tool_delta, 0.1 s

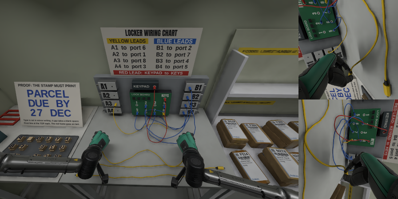R 203 521 305, 66 62 42, -51 -4 86, 1, tips 14 35 125, 16 59 126, 7 44 69, -10 41 61, -21 40 55. L -275 544 328, -72 56 42, -56 -10 -82, 1, tips 14 -35 125, 16 -59 126, 6 -44 68, -10 -41 60, -21 -40 55. Base. Head 0 36. Camera 609, 0 63 78, 100 0 0

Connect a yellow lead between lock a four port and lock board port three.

R505530480485501488499t501505498i501495499m500500500r500500500l500500500 L498477494511497513499t500494498i501506498m500500500r500500500l500500500 B500500500 E501500
